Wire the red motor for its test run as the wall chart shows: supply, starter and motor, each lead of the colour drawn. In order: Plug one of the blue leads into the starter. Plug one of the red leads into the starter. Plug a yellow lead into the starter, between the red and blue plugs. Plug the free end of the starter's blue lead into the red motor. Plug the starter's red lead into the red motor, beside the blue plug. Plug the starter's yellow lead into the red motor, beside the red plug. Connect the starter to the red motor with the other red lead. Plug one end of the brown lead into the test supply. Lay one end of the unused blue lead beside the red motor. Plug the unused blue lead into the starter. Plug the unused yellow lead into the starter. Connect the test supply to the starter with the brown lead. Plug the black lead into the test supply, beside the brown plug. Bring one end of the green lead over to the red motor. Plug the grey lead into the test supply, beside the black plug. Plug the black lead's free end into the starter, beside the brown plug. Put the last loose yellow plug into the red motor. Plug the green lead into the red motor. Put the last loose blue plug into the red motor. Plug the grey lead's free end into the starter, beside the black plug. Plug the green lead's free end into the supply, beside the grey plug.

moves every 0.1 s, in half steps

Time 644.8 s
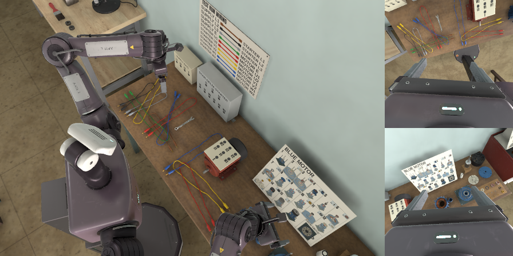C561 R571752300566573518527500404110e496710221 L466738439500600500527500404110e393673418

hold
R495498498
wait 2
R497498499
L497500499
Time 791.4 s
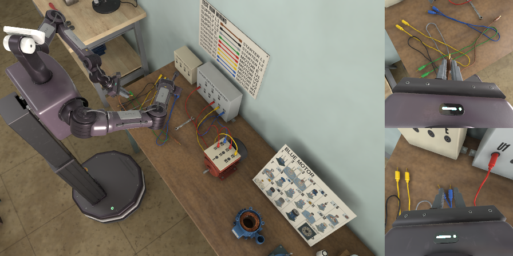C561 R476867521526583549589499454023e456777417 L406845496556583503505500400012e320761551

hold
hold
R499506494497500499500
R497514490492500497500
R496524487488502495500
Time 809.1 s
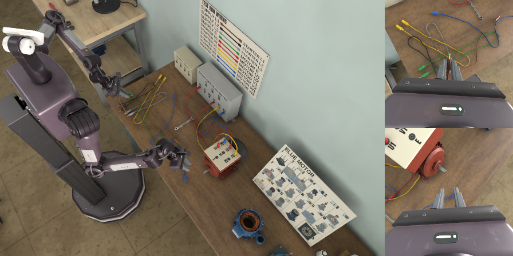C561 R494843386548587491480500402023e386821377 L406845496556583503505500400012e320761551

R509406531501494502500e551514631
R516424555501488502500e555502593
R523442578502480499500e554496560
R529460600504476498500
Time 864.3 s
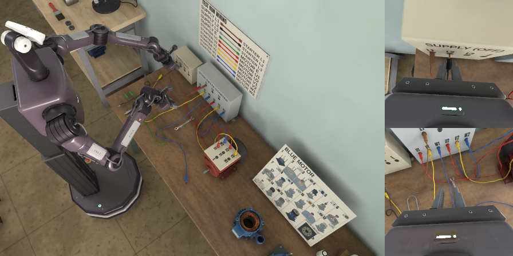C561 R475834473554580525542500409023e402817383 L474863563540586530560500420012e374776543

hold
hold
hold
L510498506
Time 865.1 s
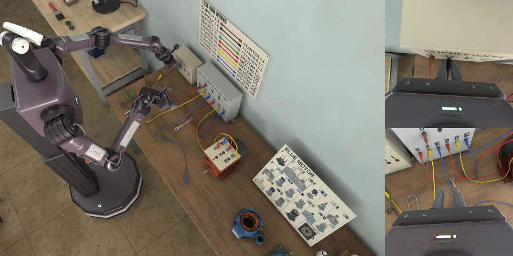C561 R474834472554580525542501409023e402817384 L476863564539587530559501420012e379775538

hold
hold
L512496510
L504496505
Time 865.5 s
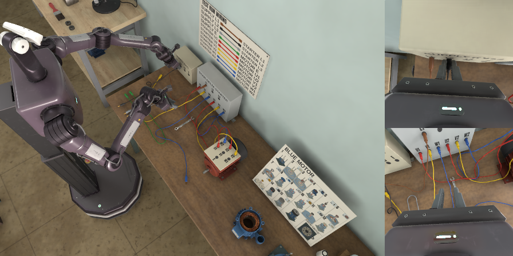C561 R475834472554580525542501409023e402817384 L476863564538588530559501420012e379775538

L500496500
L496496497
L496496495
hold
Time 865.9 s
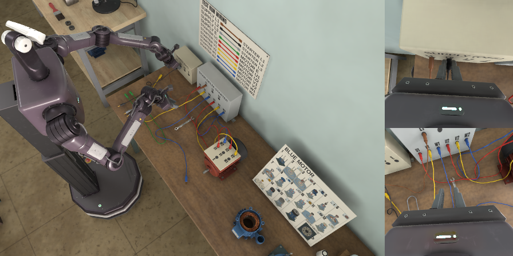C561 R476834473554581525542500409023e402817384 L476863564540587530560501420012e377776541

hold
hold
hold
hold
Re515494499
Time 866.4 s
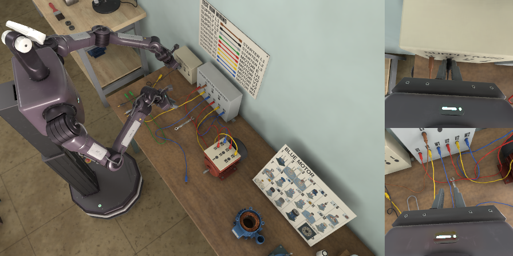C561 R475834473554581525542500409023e402817383 L476863564540586530560500420012e376776541

Re523490497
Re522490500
Re522490505
Re525488506
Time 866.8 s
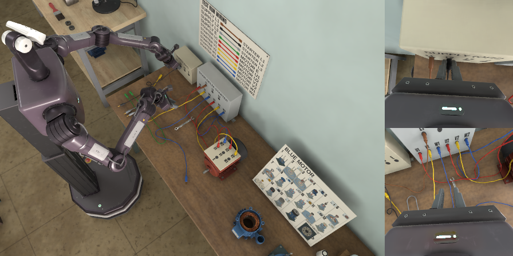C561 R475835473554580525542500409023e407815382 L476863564540586531560500420012e376776541

Re529484506
Re531480505
Re536478505
Re540474505
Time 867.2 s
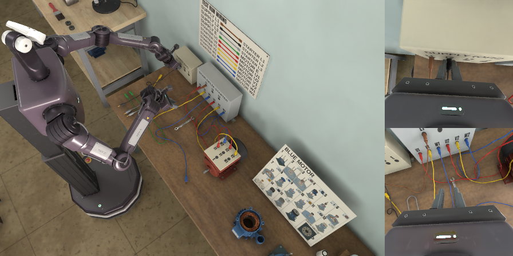C561 R475834473554580525542500409023e414811382 L476863564540586530560500420012e376776541

Re544470503
Re547464499
Re548458499
hold
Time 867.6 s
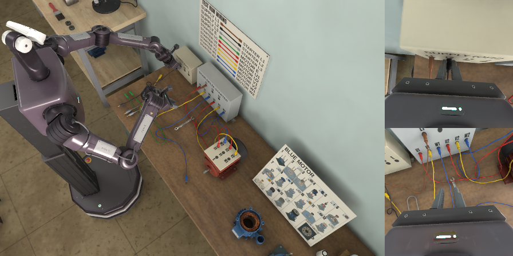C561 R475834473554580525542500409023e423803381 L476863564540586530560500420012e376776541

hold
Re508492503
hold
hold
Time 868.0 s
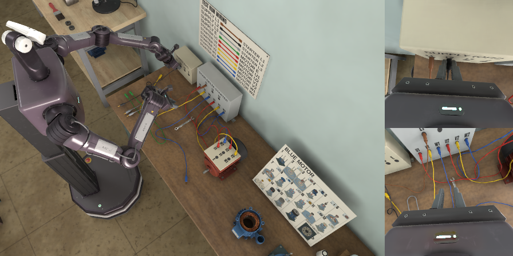C561 R475834473554580525542500409023e425802381 L476863564540586530560500420012e376776541

L496496495500500500512
hold
hold
hold
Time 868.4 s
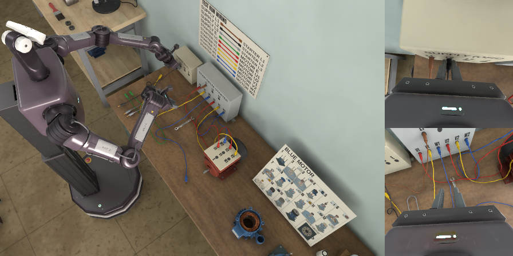C561 R475834473554580525542500409023e425802381 L476863564540586530560500420017e376776541

hold
hold
L495496498
L493492495
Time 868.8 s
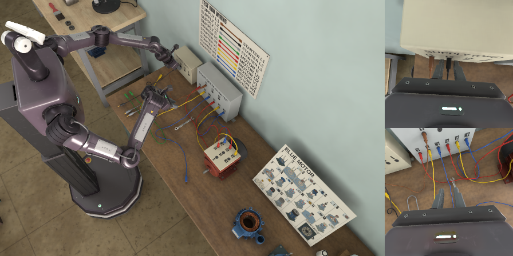C561 R475834473554580525542500409023e425802381 L476862564540586530560500420024e376776541

L487484491
L479472484
R495498498 L470462479e477486525
R492502502500498500500 L462454476e470480530
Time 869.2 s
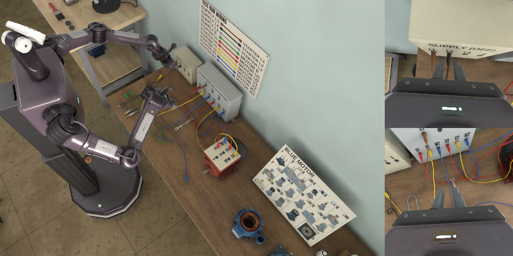C561 R475834473554580525542500409023e425802381 L472857561541586530560500420024e371774546

R485508510498494501500 L455448477e466482530
R472518520496490500500 L454446483e465482528
R456530533494484501500 L454446489e466480526
R439542543492478502500 L457450494e470482521
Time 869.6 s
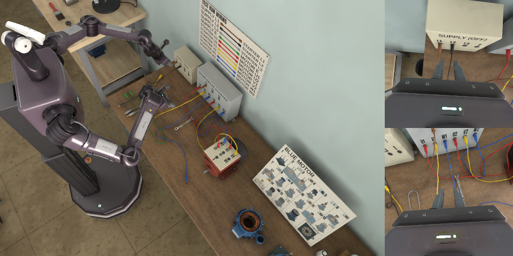C561 R469839478551582527549498413023e425802382 L462846558541586531560500420024e361769554

R428548553490474503500 L462452499
R424552558490468503500 L465456502
R423550556488464503500 L468460502
R424546550489462505500e502492541 L474468502
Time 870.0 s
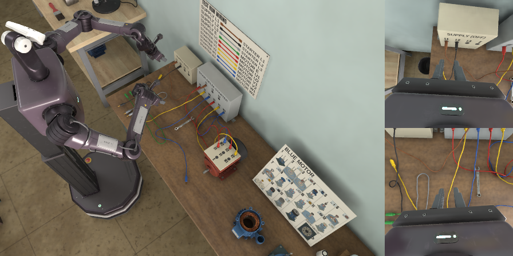C561 R453851491543585530568492427023e425802390 L454836558541586530560500420024e354766558

R427538547490456507500e504488540 L480476501
R431530541489450510500e503490538 L488484499
R435522536490446512500e502490537 L494492496
R437518535495444512500e503488534
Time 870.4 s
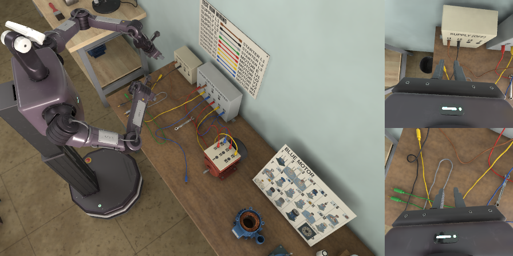C561 R437858501524590536590492458023e425800398 L451833559540586530560500420024e352764559

R437516535497442513500
R435516532499440512500
R438514533505442511500
R436514534509442509500
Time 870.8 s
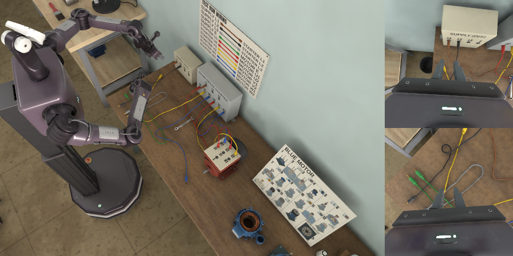C561 R424862509499591541600500502023e426798404 L451833559540586530560500420024e352764559

R434514534511442508500
R435512536515444508500
R440512536519448506500
R444512532518454505500
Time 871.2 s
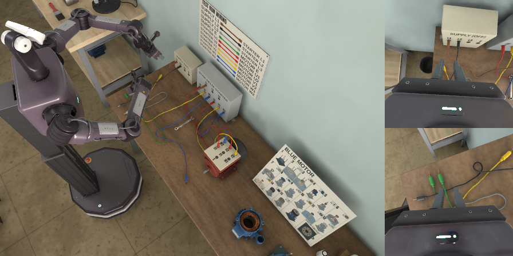C561 R410866518475586545590503544023e424796412 L451833559540586530560500420024e352764559

R454508525516464505500
R469504515513476503500
R481500507507486501500
R490498503504494500500
